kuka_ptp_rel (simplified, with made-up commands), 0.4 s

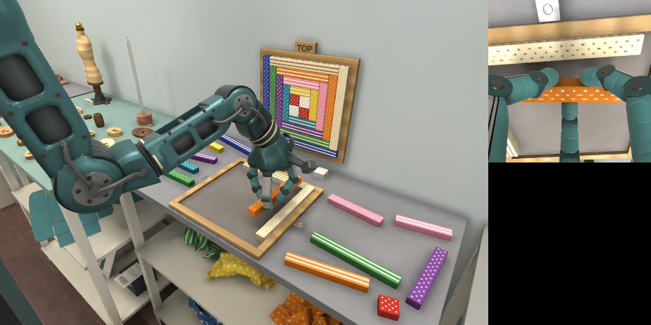R joints -12 4 104 -13 -70 -162, 460 58 52, 0 -1 -100, -99 10 0, 28, tips 0 -22 152, 19 11 152, -20 12 152. Torso joints 738. Base. Camera 216 -421 472, 31 80 -52, 93 -38 -3

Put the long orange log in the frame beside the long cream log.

PTP_REL {A1 -0.12, A2 -1.18, A3 -0.25, A4 2.31, A5 2.03, A6 -3.05}
GRIP(13.2)
